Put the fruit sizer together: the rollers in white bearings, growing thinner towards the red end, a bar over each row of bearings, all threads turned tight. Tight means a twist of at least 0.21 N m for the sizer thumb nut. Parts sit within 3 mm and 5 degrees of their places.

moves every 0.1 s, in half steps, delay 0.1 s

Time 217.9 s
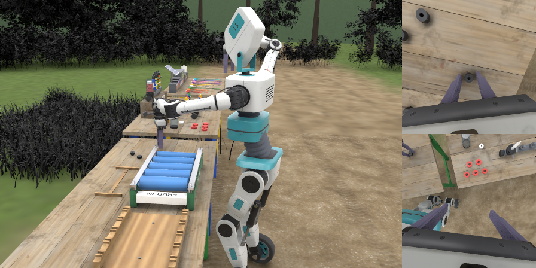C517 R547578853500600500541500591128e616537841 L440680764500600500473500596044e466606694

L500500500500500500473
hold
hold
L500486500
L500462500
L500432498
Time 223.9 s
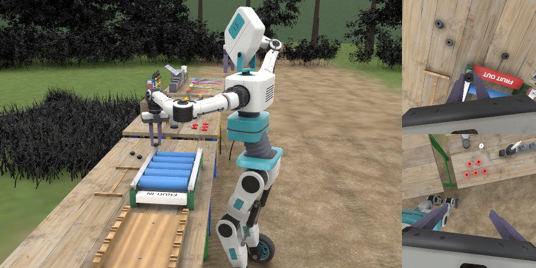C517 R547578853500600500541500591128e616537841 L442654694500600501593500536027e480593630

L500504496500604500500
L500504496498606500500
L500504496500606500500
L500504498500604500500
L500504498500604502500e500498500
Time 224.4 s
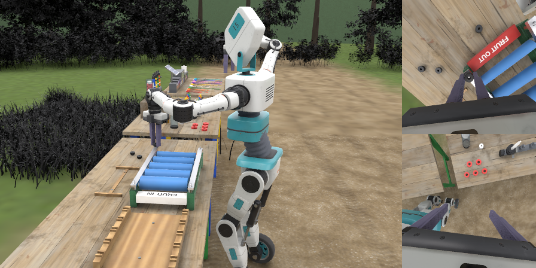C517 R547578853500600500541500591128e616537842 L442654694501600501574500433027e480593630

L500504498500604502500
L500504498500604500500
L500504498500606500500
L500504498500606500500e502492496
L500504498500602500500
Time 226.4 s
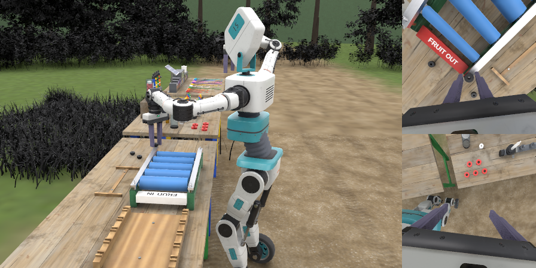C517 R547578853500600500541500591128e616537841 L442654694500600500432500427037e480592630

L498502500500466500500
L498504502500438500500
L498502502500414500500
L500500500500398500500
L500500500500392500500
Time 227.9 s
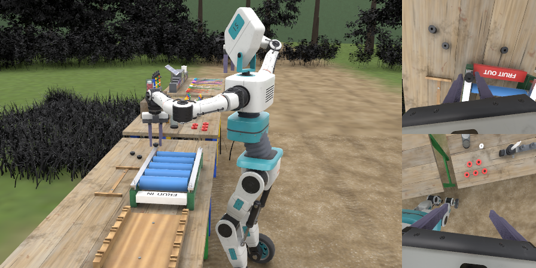C517 R547578853500600500541500591128e616538841 L442655694500600500595500531037e480593630

L500500500500390500500
L500500500500392500500
L500502500500392500500
L500500500500392500500e498496502
L500500500500390500500
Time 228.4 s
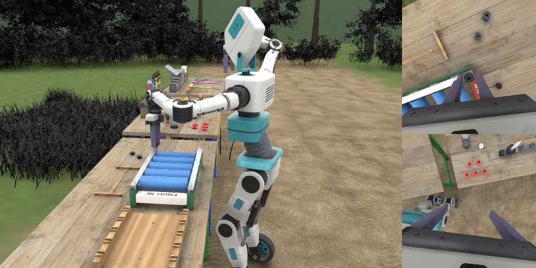C517 R547578853500600500541500591128e616537841 L442655694500600500521500598037e480594630

L500500500500390500500
L500500500500392500500
L500500500502392500500
L500500500502390500500e500496500
L500500500500390500500
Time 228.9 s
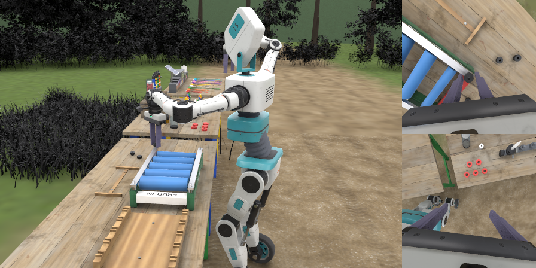C517 R547578853500600500541500591128e616537841 L442655694500600500426500567037e480594630

L500498500500398500500
L500500500500418500500
L500500500500442500500
L500500500500472500500
hold
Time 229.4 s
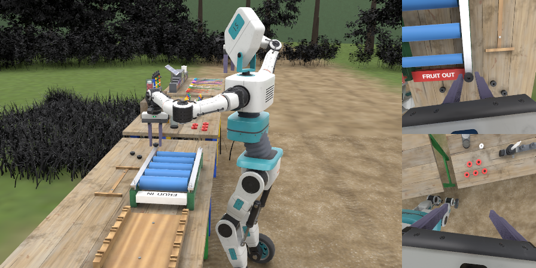C517 R547578853500600500541500591128e616538841 L442655694500600500400500498037e480594630

L500500500500500500500
L500500500500500500463
hold
hold
hold
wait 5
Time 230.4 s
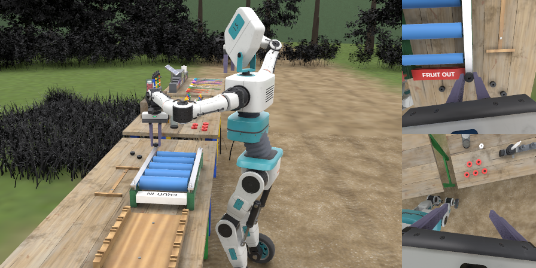C517 R547578853500600500541500591128e616538841 L442655694500600500400500497027e480594630

hold
L498500500500510500500
L498500500500534500500
L498500500500562500500
L498500500500588500500e498494502
L498500500500604500500
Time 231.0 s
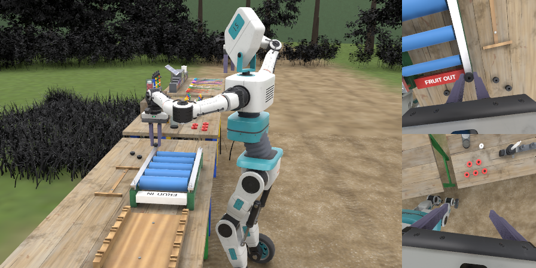C517 R547578853500600500541500591128e616538841 L442655694500600500402500522027e480594630

L498500500500608500500
L498500500500610500500
L498500500500610500500
L498500500500610500500
L498500500500610500500e502494496
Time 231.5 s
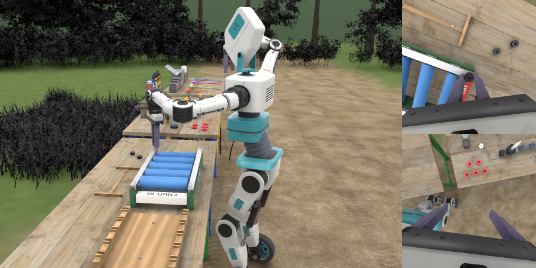C517 R547578853500600500541500591128e616537841 L442655694500600500467500594027e480594630

L498500500500610500500
L498500500500610500500
L498500500500610500500
L498500500500610500500
L498500500500610500500
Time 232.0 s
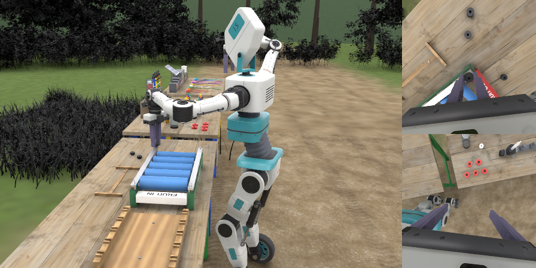C517 R547578853500600500541500591128e616538841 L442655694500600500557500582027e480593630

L498500500500610500500e500496500
L498500500500610498500
L498500500500610498500
L498500500500610500500
L500500500500610500500e502494496
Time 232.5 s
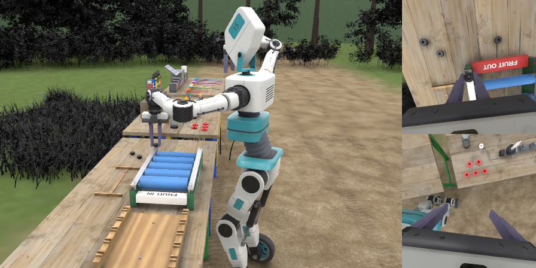C517 R547578853500600500541500591128e616537841 L442655694500600500598500481027e480593630

L500500500500608500500
L500500500500608500500
L500500500500610500500
L500500500500610500500
L500502500500608500500
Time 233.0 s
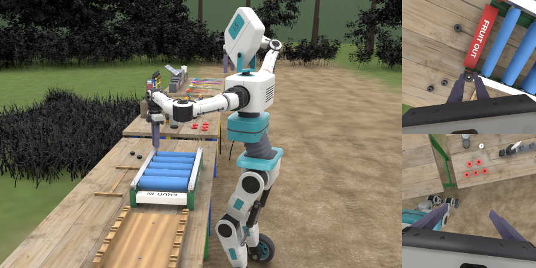C517 R547578853500600500541500591128e616538841 L442655694500600500533500405027e480593630

L500502500500608498500e498494502
L500500500500602498500
L500500500500584500500
L500500500500560500500
L500500500500530500500
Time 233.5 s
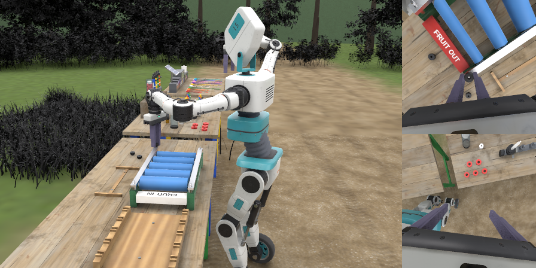C517 R547578853500600500541500591128e616537841 L442655694500600500442500419027e480593630

hold
hold
L500500500500498500510
hold
L500500500500500500500
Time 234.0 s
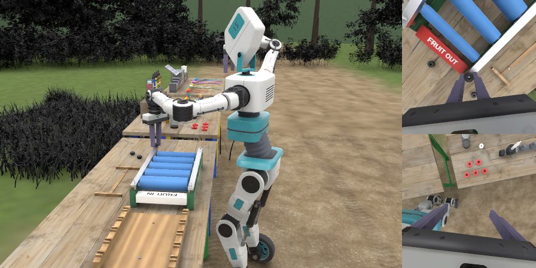C517 R547578853500600500541500591128e616537841 L442655694500600500432500427027e480593630

hold
hold
hold
L500500500500498500500
L500500500500478500500
L500500500500452500500
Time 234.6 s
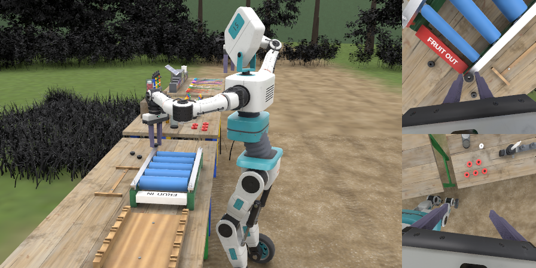C517 R547578853500600500541500591128e616537841 L442655694500600500432500427037e480593630

L500500500500424500500
L498500500500404500500
L500500500500394500500e498496502
L500500500500392500500
L500500500500392500500
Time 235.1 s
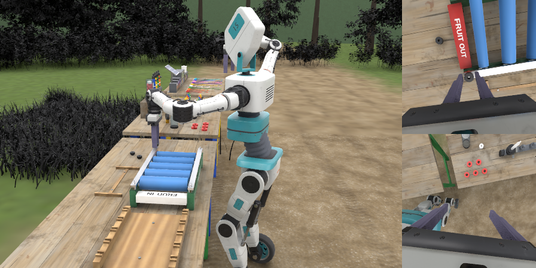C517 R547578853500600500541500591128e616537841 L442655694500600500500500400037e480593630

L500502500500390500500
L500500500500390500500
L500500500500392500500e500498500
L500500500500392500500
L500500500500390500500
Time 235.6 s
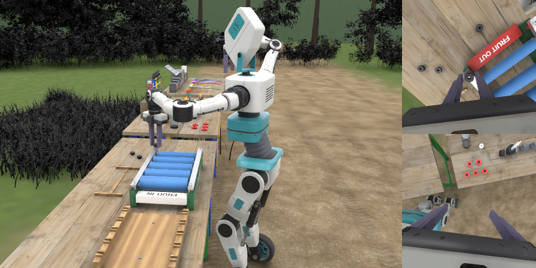C517 R547578853500600500541500591128e616537841 L442655694500600500586500450037e480593630

L500500500500390498500
L500500500500392498500e498496502
L500500500500392500500
L500500500498390500500
L500500500500390500500
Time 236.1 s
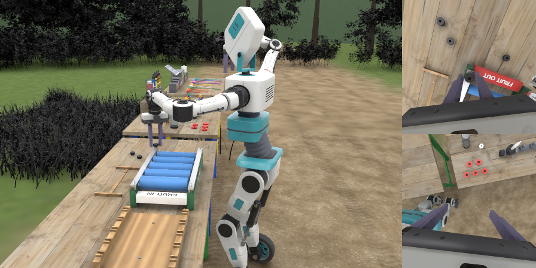C517 R547578853500600500541500591128e616537841 L442655694500600500587500550037e480593630

L500500500500392500500
L500500500500392500500e498496502
L500500500500390500500
L500500500500390500500
L500500500500392500500
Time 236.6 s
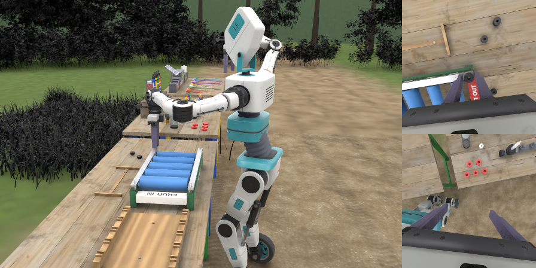C517 R547578853500600500541500591128e616537841 L442655694500600500500500600037e480593630

L500500500500392500500
L500500500500392500500e502494496
L500500500500392500500
L500500500500392500500
L502500500500406500500
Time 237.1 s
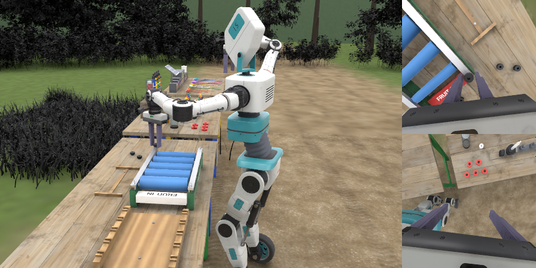C517 R547578853500600500541500591128e616537841 L442655694500600500414500551037e480593630

L500500500500426500500
L500500500500456500500
hold
hold
L500500500502500500463
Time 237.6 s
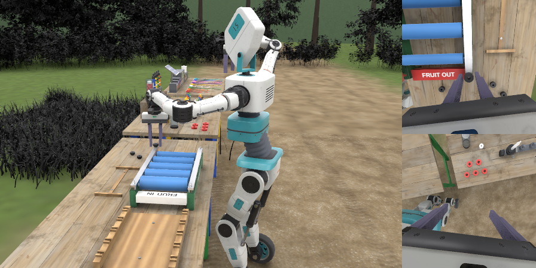C517 R547578853500600500541500591128e616537841 L442655694500600500400500496037e480594630

hold
hold
hold
L498500500498502500500
L498500500500522500500
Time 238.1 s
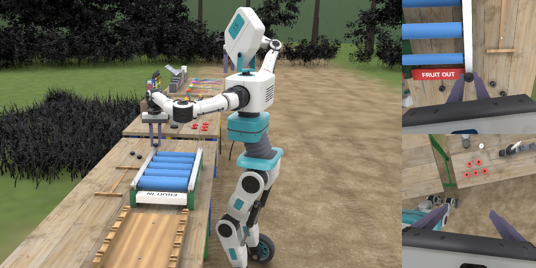C517 R547578853500600500541500591128e616537841 L442655694501600500400501496027e480594630

L498500500500550502500
L498500500500576502500
L498500500500596500500
L498500500500606500500e498494502
L498500500500610500500
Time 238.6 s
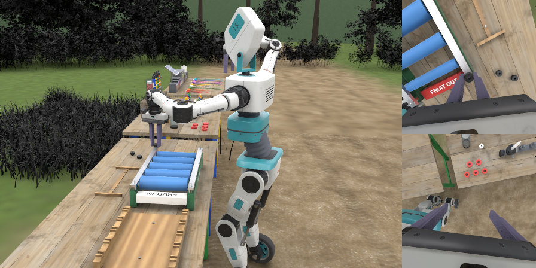C517 R547578853500600500541500591128e616537841 L442655694501600500413501549027e480594630

L498500500502610500500
L498500500502608500500
L498500500500608500500
L498500500500610502500
L498500500502610500500e502492496
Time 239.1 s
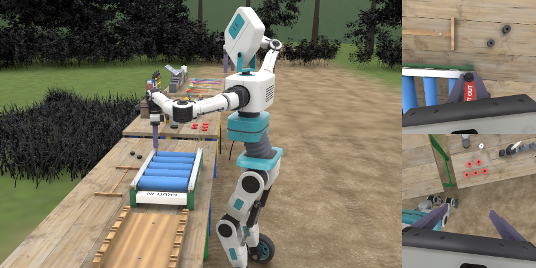C517 R547578853500600500541500591128e616537841 L442655694501600500498500600027e480594630

L498500500502608500500
L498500500502608500500
L498500500502610500500
L498500500502610500500
L498500500502608500500
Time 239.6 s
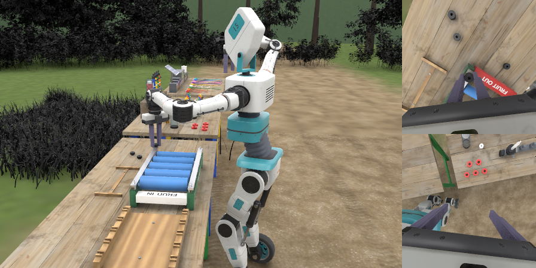C517 R547578853500600500541500591128e616538841 L442655694500600500586500551027e480593630

L498500500500608500500e502494496
L498500500500610500500
L498500500500610500500
L498500500500608500500
L498500500500608500500
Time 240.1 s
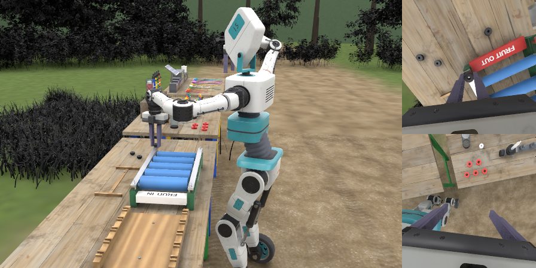C517 R547578853500600500541500591128e616538841 L442655694500600500587500451027e480593630

L498500500500610500500
L498500500500610500500e500496500
L498500500500610500500
L498500500500608500500
L498500500500608500500
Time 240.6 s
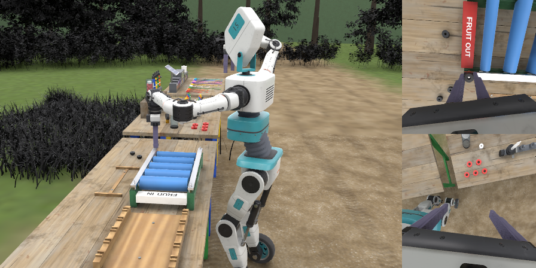C517 R547578853500600500541500591128e616537841 L442655694500600500502500400027e480593630

L498500500500594498500
L498500500500572498500
L498500500500542500500
L498500500500516500500
hold
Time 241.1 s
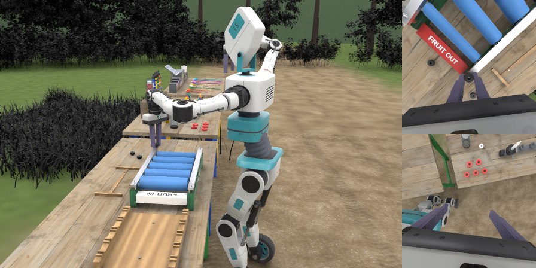C517 R547578853500600500541500591128e616537841 L442655694500600500433500426027e480593630

hold
L500500500500500500500
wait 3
L500500500500500500510
hold
hold
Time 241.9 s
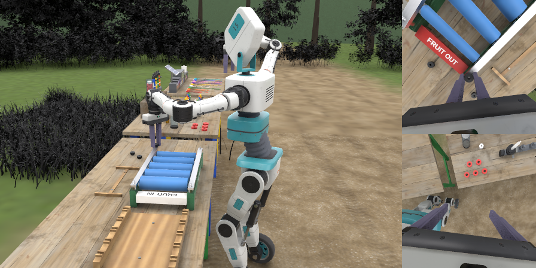C517 R547578853500600500541500591128e616537841 L442655694500600500431500428028e480593630

hold
L500500500500492500500
L500500500500470500500
L500500500500444500500
L500500500500416500500
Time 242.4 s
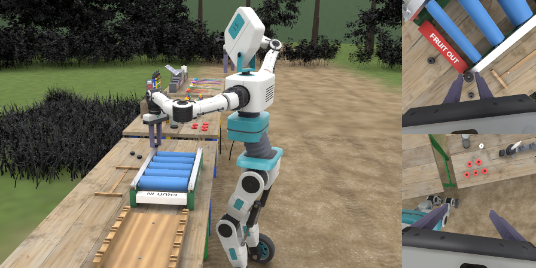C517 R547578853500600500541500591128e616537841 L442655694500600500444500417037e480594630

L500500500500398500500
L500500500500392500500
L500500500500392500500e500498500
L500500500500392500500
L500500500500392500500
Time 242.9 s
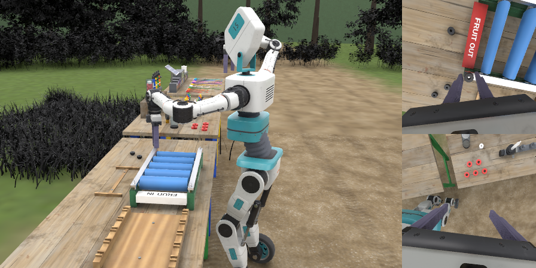C517 R547578853500600500541500591128e616537841 L442655694500600500537500407037e480594630

L500500500498390500500
L500500500498390500500e498498502
L500500500500392500500
L500500500500392500500
L500500500500390500500
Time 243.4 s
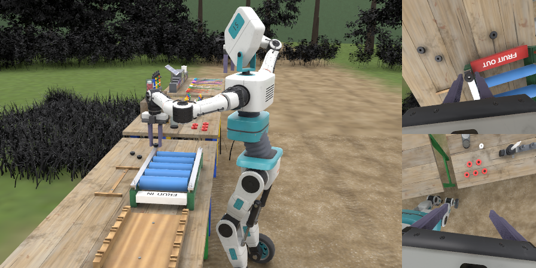C517 R547578853500600500541500591128e616537841 L442655694500600500599500485037e480594630

L500500500500390500500
L500500500500392500500e498496502
L500500500500392500500
L500500500500390500500
L500500500500390500500
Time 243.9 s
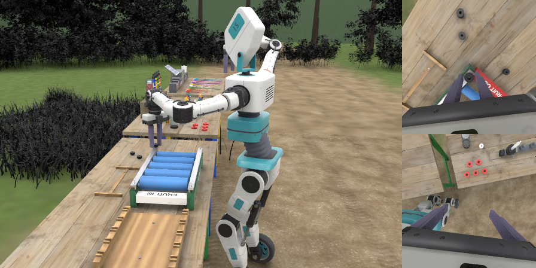C517 R547578853500600500541500591128e616537841 L442655694500600500562500578037e480594630

L500500500500392500500
L500500500500392500500e498496502
L500500502500392500500
L500500500500390500500
L500500500500390500500
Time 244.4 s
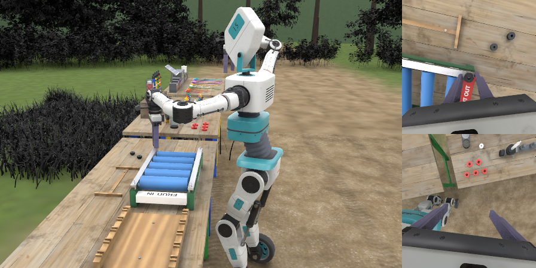C517 R547578853500600500541500591128e616537841 L442655694500600500464500593037e480594630

L500500500500392500500
L500500500500392500500e502494496
L500500500500396500500
L500500500500412500500
L500500500500436500500
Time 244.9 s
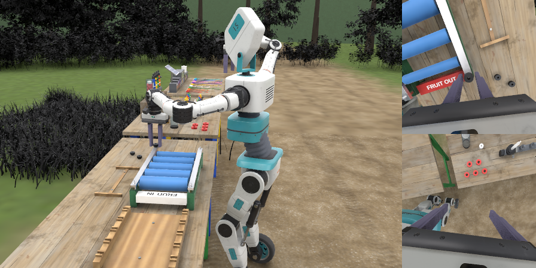C517 R547578853500600500541500591128e616538841 L442655694500600500402500519037e480594630

L500500500500466500500
hold
hold
L500500500502500500463
hold
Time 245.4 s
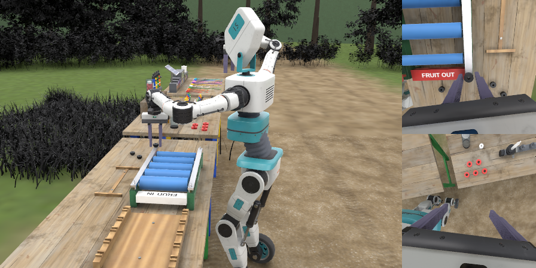C517 R547578853500600500541500591128e616538841 L442655694500600500400500497037e480595630

hold
hold
hold
hold
L498500500498506502500
L498500500498530502500
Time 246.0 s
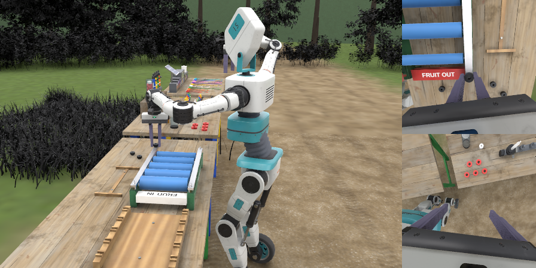C517 R547578853500600500541500591128e616538841 L442655694501600501400501497027e480595630

L498500500500558500500
L498500500500582500500
L498500500500600500500
L500500500500608500500
L500500500502610500500e502496498
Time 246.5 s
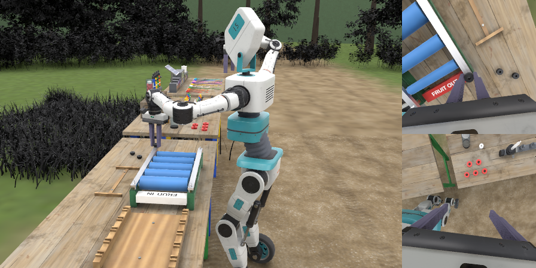C517 R547578853500600500541500591128e616538841 L442655694500600500416500554027e480595630

L500500500502610500500
L498500500500608500500
L498500500500608500500
L498500500500610500500e502494496
L500500500502610500500
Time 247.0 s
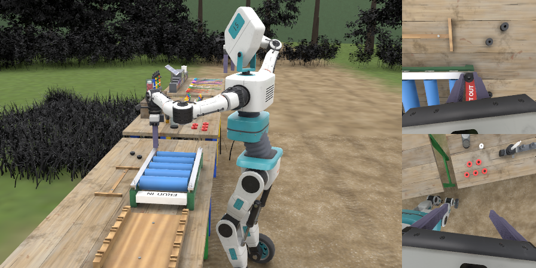C517 R547578853500600500541500591128e616537841 L442655694500600500494500600027e480595630

L500500500502608500500
L500500500500608500500
L500500500500610500500
L500500500502610500500
L498500500500610500500e502494496
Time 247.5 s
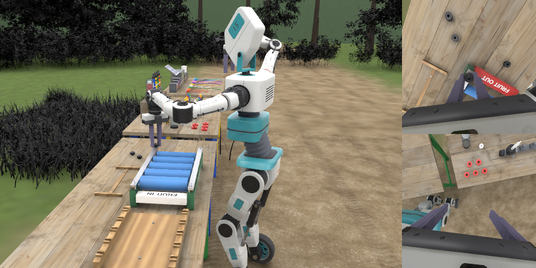C517 R547578853500600500541500591128e616537841 L442655694500600500589500546027e480595630

L498500500500610500500
L498500500500608500500
L498500500500608500500
L500500500500610500500
L498500500500610500500
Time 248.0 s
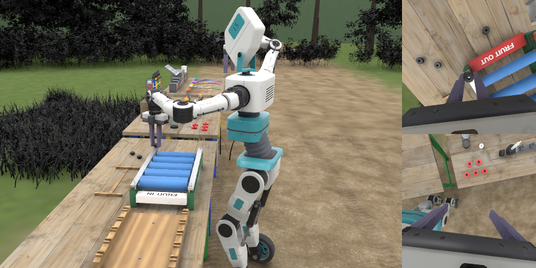C517 R547578853500600500541500591128e616537841 L442655694500600500584500446027e480594630

L498500500500608500500e498494502
L498500500500608500500
L498500500500610500500
L498500500500610500500
L498500500500604500500
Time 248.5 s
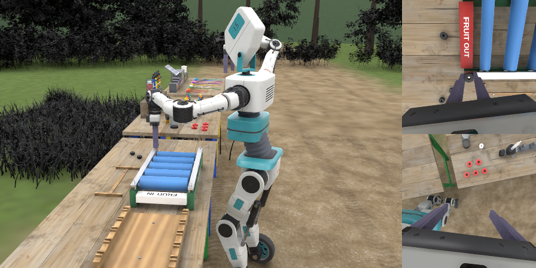C517 R547578853500600500541500591128e616537841 L442655694500600500495500400027e481594630

L498500500500586500500
L498500500500564500500
L498500500500536500500
hold
hold
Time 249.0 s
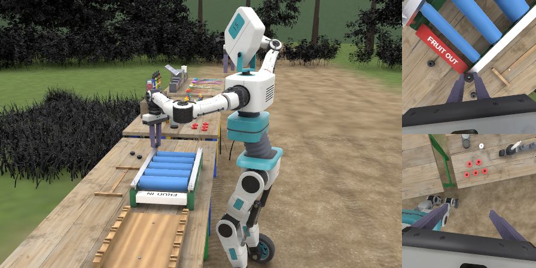C517 R547578853500600500541500591128e616537841 L442655694500600500432500427027e480594630

L498500500500498500510
hold
hold
hold
hold
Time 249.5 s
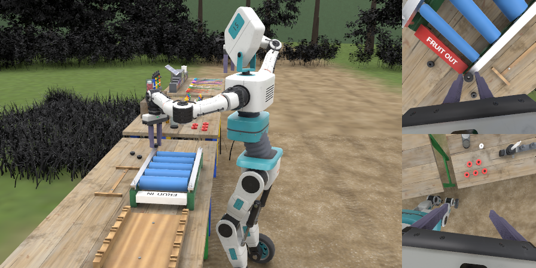C517 R547578853500600500541500591128e616537841 L442655694500600500432500427037e480594630

L502500500500484500500
L502500500500458500500e498494502
L500500500500430500500
L500500500500406500500
L500502498500394500500
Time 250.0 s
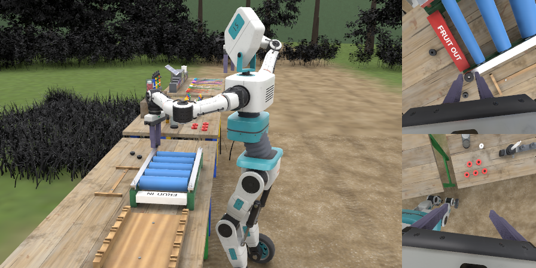C517 R547578853500600500541500591128e616537841 L442655694500600500466500406037e480594630

L500500500500392500500
L500500500500390500500e498494502
L500500500500390500500
L500500500500392500500
L500500500500392498500
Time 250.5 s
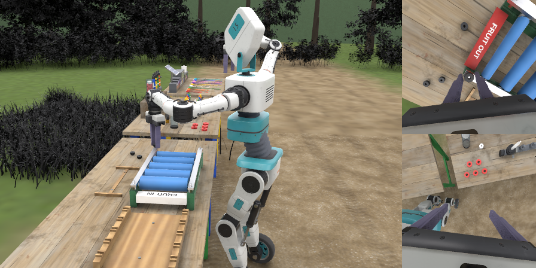C517 R547578853500600500541500591128e616537841 L442655694500600500564501423037e481594629

L500500500500390498500
L500500500498390500500
L500500500498392500500
L500500500500392500500e500496500
L500500500500392500500
